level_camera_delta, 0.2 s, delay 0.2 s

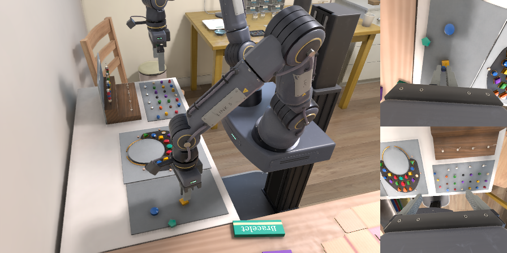R -117 463 1012, 0 100 0, -26 0 97, 110. L -12 648 535, 0 100 0, -39 0 92, 12. Camera 1497, 0 61 79, 100 0 0

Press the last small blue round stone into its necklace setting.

R500500500500500500500 L471499606500514501488
